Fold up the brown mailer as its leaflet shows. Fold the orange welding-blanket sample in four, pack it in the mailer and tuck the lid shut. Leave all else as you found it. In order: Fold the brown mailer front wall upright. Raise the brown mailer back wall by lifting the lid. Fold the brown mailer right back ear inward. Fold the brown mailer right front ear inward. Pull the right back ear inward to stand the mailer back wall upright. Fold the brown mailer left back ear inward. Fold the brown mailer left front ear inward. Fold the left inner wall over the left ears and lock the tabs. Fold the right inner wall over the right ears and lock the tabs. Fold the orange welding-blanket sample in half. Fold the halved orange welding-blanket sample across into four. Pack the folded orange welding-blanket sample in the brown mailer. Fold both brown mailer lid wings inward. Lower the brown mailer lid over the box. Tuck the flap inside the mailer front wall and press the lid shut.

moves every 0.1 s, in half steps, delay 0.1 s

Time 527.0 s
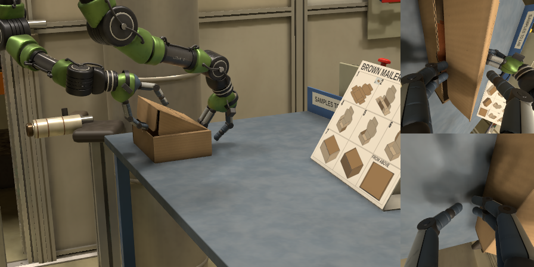C514 R505627737469594516414480454017t500483645i512516646m488517647e445536671 L463604720563574523570433526071t500545646i512457647m488457647e353546755

Ri500501500 L508504502493500521500i500502500
Ri500501501 L506504501494500519500
L506504501493500517500m500501499
L504504500494500515500i500501499
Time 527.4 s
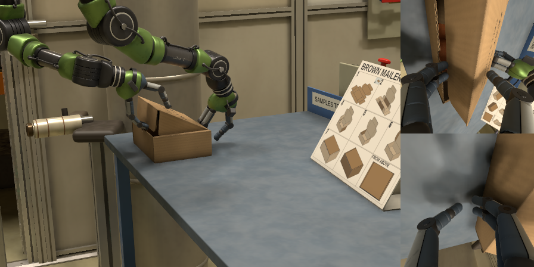C514 R505627737469594516414480454017t500483645i512517647m488517647e445536671 L464605720553583519578444528071t500545646i512458647m488457647e354546753

L504504502495500513500m500500499
Ri500499499 L504504500495500513500
L504504502494500515500i500501500
L504506502493500517500i500500501m500500501
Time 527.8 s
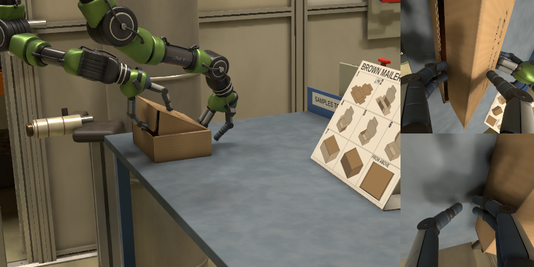C514 R505627737469594516414480454017t500483645i512517647m488517647e445536671 L465606720545588516582452530071t500545646i512457646m488457646e354546752

L504506502494500519500t500499500
L502508501494500519500
L502506501494500519500i500502500
L500506500493500517500t500495500i500506500m500506500
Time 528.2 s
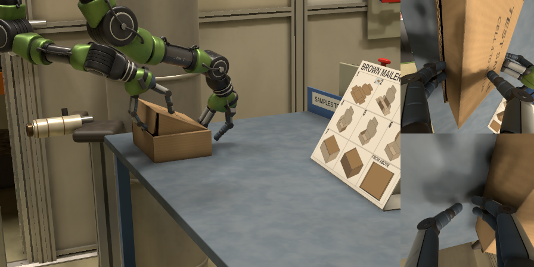C514 R505627737469594516414480454017t500483645i512516646m488517647e445536671 L465607721535593513587462532074t500546645i512454647m488454647e356547750

L500506500494500515500t500494500
L498506499495500513500
L496506498496500511500t500496500
L496504498497500510500
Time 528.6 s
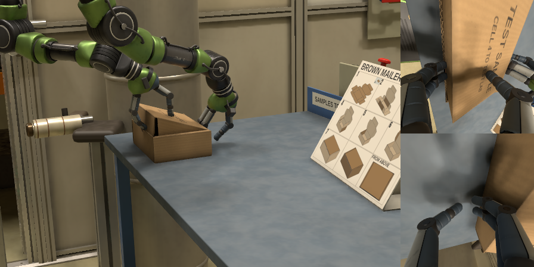C514 R505627737469594516414480454017t500483645i512516646m488517647e445536671 L465608721527596510590471533070t500543645i512456647m488456647e358547749

L495504497498500508500
L494504499498500508500t500498500i500503499m500503499
L492504498498500508500t500499500i500501499m500502499
L492504498t500500501m500501500
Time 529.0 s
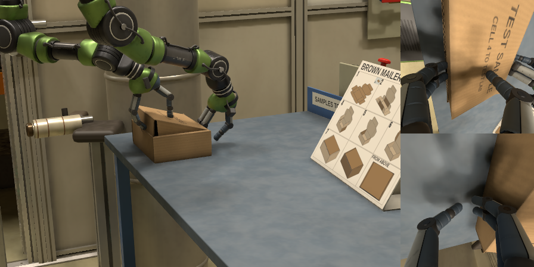C514 R505627737469594516414480454017t500483645i512516646m488517647e444536671 L465608720523597508591475533069t500544645i512457647m488457646e359547748

Rm500501500 L492504498497500505500i500499500m500499500
Lt500499500i500501500m500500501
L494502499t500500499i500499500m500499500
Lt500500499m500499500
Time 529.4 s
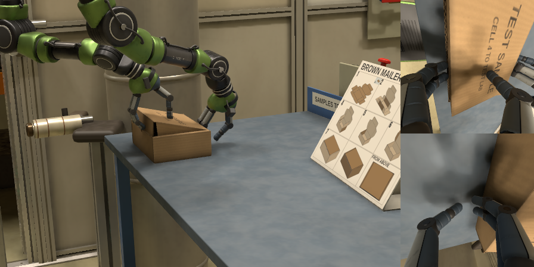C514 R505627737469594516414480454017t500483645i512516646m488518647e444536671 L464609720521597507592478534070t500545646i512457646m488457647e359547748

hold
Rm500499500 Lt500499501
hold
Lt500501501i500497500m500497500
L496502498
L493506496t500503500i500495500m500495500
L490508497t500504500
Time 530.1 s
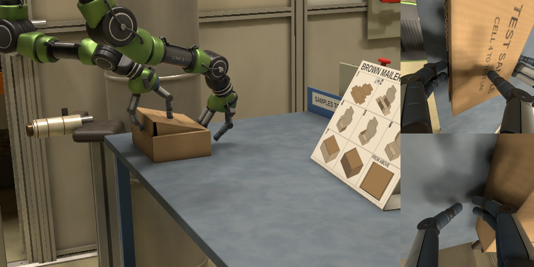C514 R505627737470594516414480454017t500483645i512516646m488517647e444536671 L464609720521598507592478534075t500547646i512455646m488455647e359547748

L489510496t500505500i500496500m500496500
L489510496t500506500i500496500m500496500
L489512496t500505500i500496500m500496500
L490512497t500506500i500495500m500495500
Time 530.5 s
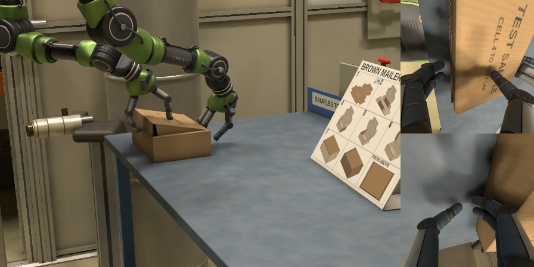C514 R505627737470594516414480454017t500483645i512516646m488517647e444536671 L462610719521597507592478534086t500554645i512450646m488450647e358547748

L490512497t500506500i500495500m500495500
L490512497t500506500i500495500m500495500
L490512497t500505500i500496500m500496500
L492512498
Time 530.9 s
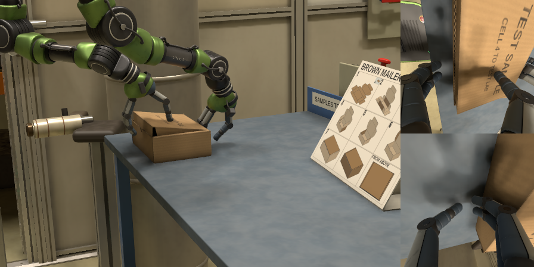C514 R505627737470594516414480454017t500483645i512516646m488517647e444536671 L461612719521597507592478533097t500560645i512445646m488445647e358547749

L494510499
L496510498
L496510498t500499500
L496510498t500498500
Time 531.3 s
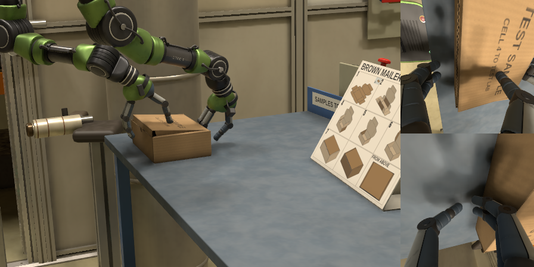C514 R505627737470594516414480454017t500483645i512516646m488517647e444536671 L460614718521597507592478533103t500563645i512443646m488443647e357547749

L498510499t500497501
L498510499t500496501
L498510499t500495501
L498508499t500494501
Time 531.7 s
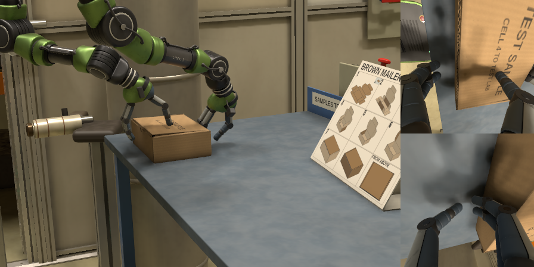C514 R505627737470594516414480454017t500483645i512516646m488517647e444536671 L460615718521597507592478534102t500562645i512443646m488443647e358547749

L497508501t500494501
L497508501t500494501
L496508500t500494501
Lt500494501
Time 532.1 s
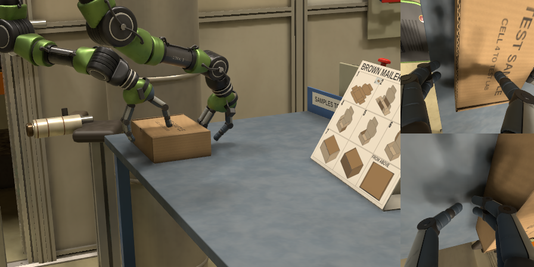C514 R505627737470594516414480454017t500483645i512516646m488517647e444536671 L460616718521597507592477533100t500560645i512443646m488443647e358547749

hold
Lt500493501
hold
hold
R505492498500502500500t500498500i500502500m500501500 L496502498
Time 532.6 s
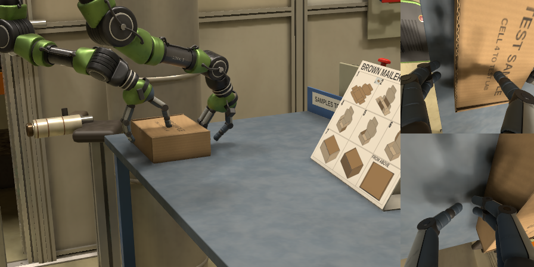C514 R505627737470594516414480454017t500483645i512516646m488517647e444536671 L460616718522597507591477533099t500559645i512443646m488443647e358547749

R514484496500506500500t500496500i500504500m500504500 L496500498t500493501
R524474493500510500500 L498498499
R528468490500512500500t500496500i500504500m500504500 L497496501
R525464484501512498500t500496500i500504500m500504500 L497492501
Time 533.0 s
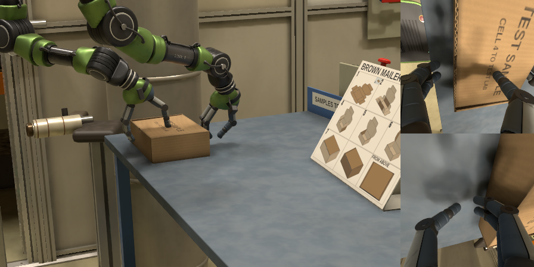C514 R508624737470594517412480457024t500479645i512520646m488520647e445536671 L460616718521597507592478533097t500557646i512443646m488443647e358547749

R520462477501512498500t500496500i500505500m500504500 L497488501t500497500
R513462468501512498500t500495500i500505500m500505500 L498480499
R509462464499512497500i500504500m500504500 L498474499t500502500
R507462463500512496500t500495500i500505500m500505500 L498466499t500504500
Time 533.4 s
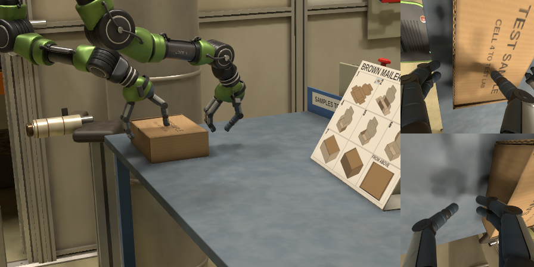C514 R512618733472594520409481463034t500474645i512525646m488525647e443538668 L459614718521598507592478533093t500553646i512443646m488443647e357547749

R507462463500512496500t500496500i500504500m500504500 L498460499t500505500
R506462464500512496500t500494500i500506500m500506500 L498456499
R508462465499512497500t500496500i500504500m500504500 L498454499
R507464463499512497500t500494500i500506500m500506500 L498454499
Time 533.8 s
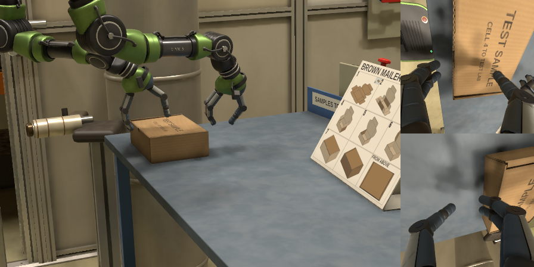C514 R513612727476595522406483470043t500470645i512529647m488529647e439541663 L459608718521598507592478534097t500558646i512443646m488443647e356547750

R509462464499512497500t500496500i500504500m500504500 L498458499
R507462463500512496500t500494500i500506500m500506500 L498464499
R506462464500512496500t500496500i500504500m500504500 L498472499
R503464461500512496500t500494500i500506500m500506500 L498482499
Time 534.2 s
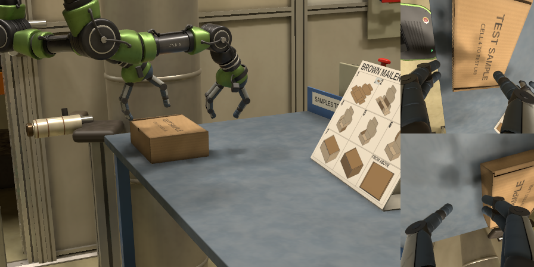C514 R515605720480595524404485478056t500463645i512535647m488535647e435542659 L459600718521598507592478534098t500558646i512443646m488443647e356547750

R502466460499512497500t500497500i500504500m500504500
R498470458499510497500t500495500i500506500m500506500
R495474456499510497500i500504500m500504500
R491476454497510496500t500495500i500505500m500505500
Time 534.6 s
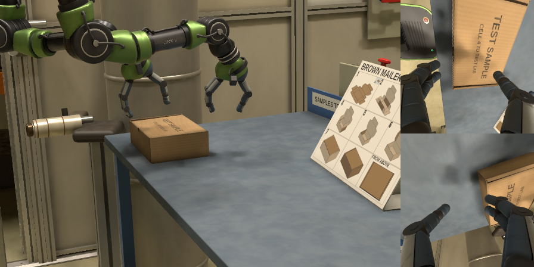C514 R515599713484596525402487484066t500458645i512541647m488541647e432544656 L459598718521598507592478534098t500558646i512443646m488443647e356547750

R489476453498510495500
R489476453498510495500t500495500i500505500m500505500
R488476455499510497500
R491476454499510497500t500495500i500506500m500506500
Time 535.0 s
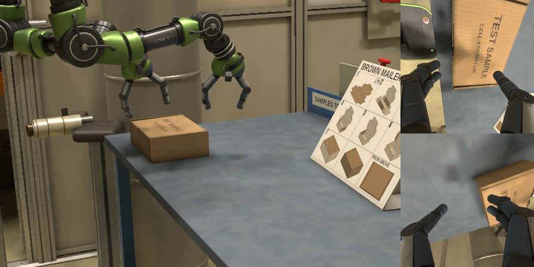C514 R514595705488596525401490491076t500453645i512546647m488546647e426545652 L459598718521598507592478534098t500558646i512443646m488443647e356547750

R491476454499508497500i500504500m500504500
R491476454497508496500t500495500i500505500m500505500
R489476453497510496500
R489476453498510495500t500495500i500505500m500505500
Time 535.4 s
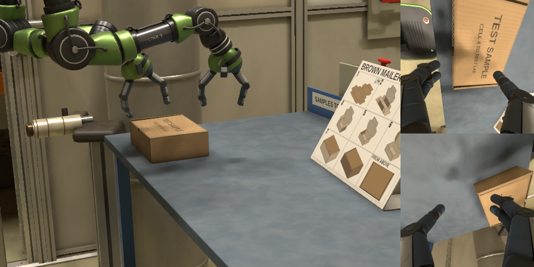C514 R513591697491596525400492496086t500448645i512551647m488551647e422546649 L459598718521598507592478534098t500558646i512443646m488443647e356547750

R489476453498510495500
R491476454498510495500t500495500i500505500m500505500
R490476456497510496500t500496500
R491476454499510497500t500495500i500505500m500505500
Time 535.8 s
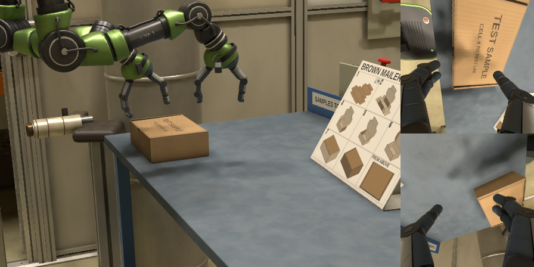C514 R512587689495597525400495502094t500444645i512555647m488555647e417547646 L459598718521598507592478534098t500558646i512443646m488443647e356547750

R488476455499508497500t500496500i500504500
R485480453499508497500t500494500i500506500m500506500
R484480455498510495500t500496500
R480484453498510495500t500494500i500506500m500506500
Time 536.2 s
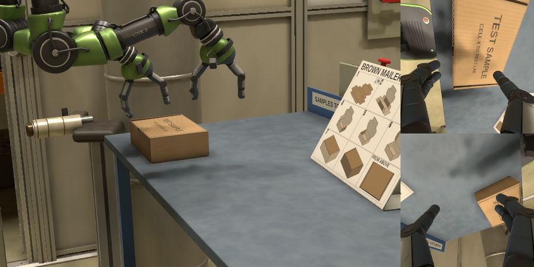C514 R510583680499597524400497508107t500437645i512561647m488561647e413547645 L459598718521598507592478534098t500558646i512443646m488443647e356547750

R479484454498510495500
R478486453498510495500t500494500i500506500m500506500
R479484454498510495500
R479484452498510495500t500494500i500506500m500506500
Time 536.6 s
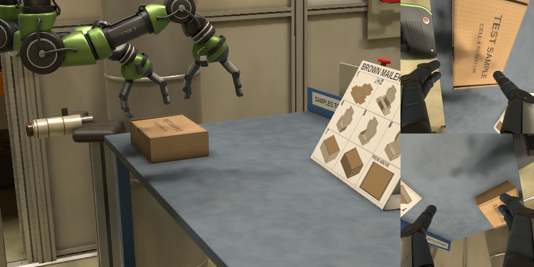C514 R507581672504597524401500514120t500431645i512568647m488568647e406547643 L459598718521598507592478534098t500558646i512443646m488443647e356547750

R479486454498508495500
R482488463498508495500t500496500i500504500m500504500
R486492472
R491494484
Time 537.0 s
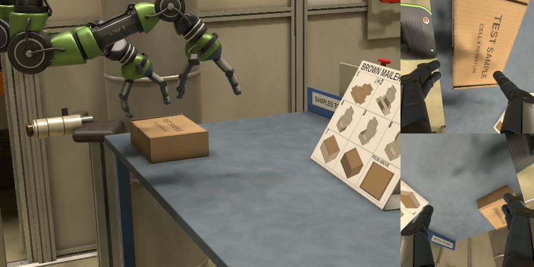C514 R504578665508597523402504519126t500426645i512573647m488573647e400547642 L459598718521598507592478534098t500558646i512443646m488443647e356547750

hold
hold
hold
hold
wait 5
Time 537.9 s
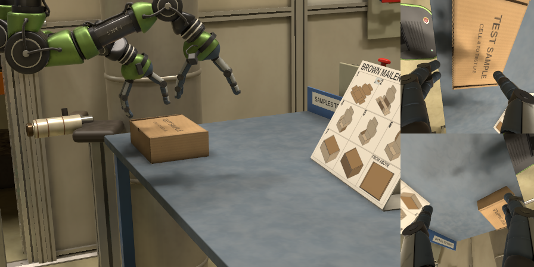C514 R503578663508597522402504520126t500425645i512574647m488574647e399547642 L459598718521598507592478534098t500558646i512443646m488443647e356547750

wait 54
L494492511499498502500t500501500i500498500m500499500
L489484524497496501500t500503500i500497500m500497500
L484472541495496502500
L479466550493494501500t500504500i500496500m500496500
L478462556493494501500
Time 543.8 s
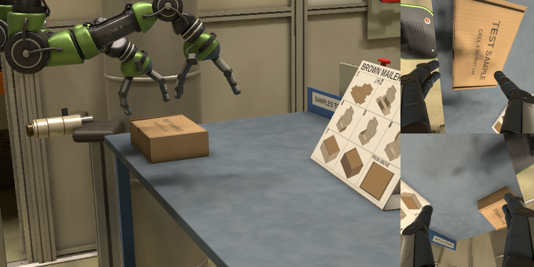C514 R503578663508597522402504520126t500425645i512574647m488574647e399547642 L458596722520598506591480535102t500560646i512441647m488441647e354546751

L477462558493494501500t500503500i500496500m500496500
L476460560492494502500
L478462561492492502500t500503500i500497500m500497500
L480466562492492502500m500498500
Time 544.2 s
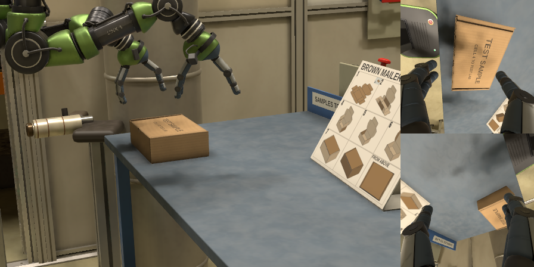C514 R503578663508597522402504520126t500425645i512574647m488574647e399547642 L455590732519598501590482540110t500564646i512437647m488437647e347545751

L482472566493492501500t500503500i500497500m500497500
L483476568493490501500
L484480571495490502500t500503500i500497500m500497500
L487482570495488502500
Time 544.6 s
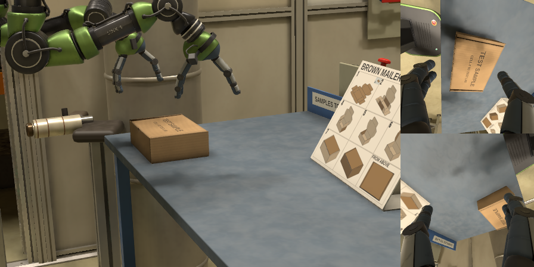C514 R503578663508597522402504520126t500425645i512574647m488574647e399547642 L451584743518598497588485545116t500567646i512434647m488434647e341544748

L486484572494490503500t500503500i500497500m500497500
L486484572494488503500
L486484572494490503500t500503500i500497500m500497500
L486482572495490502500
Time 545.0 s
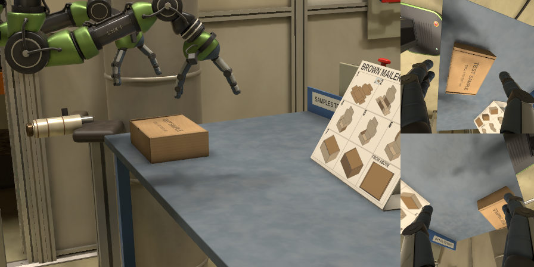C514 R503578663508597522402504520126t500425645i512574647m488574647e399547642 L449582755516598494585489551123t500571646i512430646m488430647e340544743

L487482573495490502500t500503500i500497500m500497500
L487482573495488502500
L487484570495488502500t500502500i500498500m500498500
L487486557496490503500
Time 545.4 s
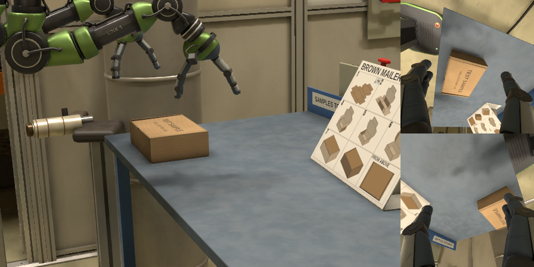C514 R503578663509597522402504520126t500425645i512574647m488574647e399547642 L447579768516598491582492557126t500574646i512427646m488427647e344544738

L490490543497494501500
L494492524
hold
hold
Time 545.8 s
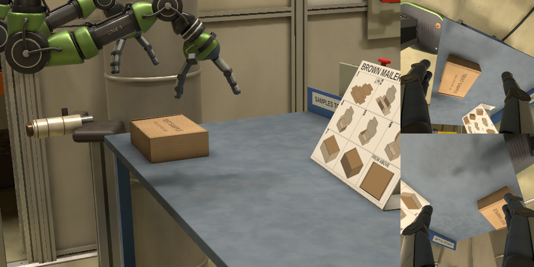C514 R503578663508597522402504520126t500425645i512574647m488574647e399547642 L446577777516598489579494561126t500575646i512426646m488426647e348545736

hold
L498500499
hold
hold
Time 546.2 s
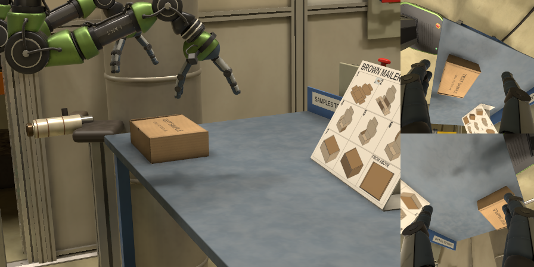C514 R503578663508597522402504520126t500425645i512574647m488574647e399547642 L446576777516598489579494561126t500575646i512426646m488426647e348545736

hold
hold
hold
hold
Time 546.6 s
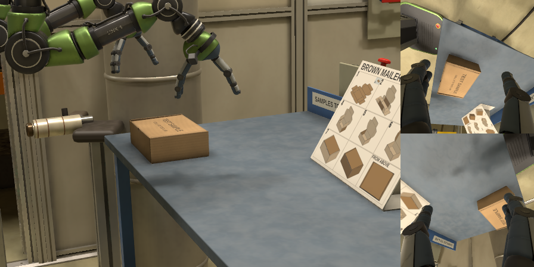C514 R503578663508597522402504520126t500425645i512574647m488574647e399547642 L446577777515598489579494561126t500575646i512426646m488426647e348545736

done
